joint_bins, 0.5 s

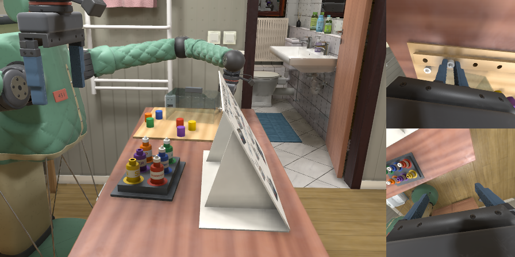R joints 11 113 6 99 116 -102 11, 557 -684 318, 0 0 -100, 0 -100 0, 110. L joints 99 46 -95 104 101 -93 55, 755 201 35, -11 1 -99, -5 -100 0, 17. Torso joints 468. Camera 882 -1206 453, -18 93 -34, 98 19 1

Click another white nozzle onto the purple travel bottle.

128 128 128 128 128 128 128 255 134 127 132 127 134 121 128 1 129
